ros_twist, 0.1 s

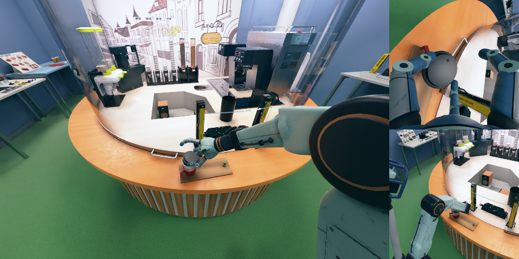R 483 214 146, 28 75 -60, 91 -1 41, 88, tips 0 -48 147, 51 30 146, -41 25 147. Base. Camera 69 207 612, 79 -3 -62, -3 -100 0

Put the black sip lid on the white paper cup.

twist: {linear: {x: 0.004, y: -0.006, z: -0.030}, angular: {x: 0.00, y: 0.00, z: 0.00}}
gripper: {position: 0.073}
thumb: {thumb_x: 0.000, thumb_y: 0.000, thumb_z: 0.000}
index: {index_x: 0.000, index_y: 0.000, index_z: 0.000}
middle: {middle_x: 0.000, middle_y: 0.000, middle_z: 0.000}
cmd_vel: {linear: {x: 0.000, y: 0.000}, angular: {z: 0.00}}
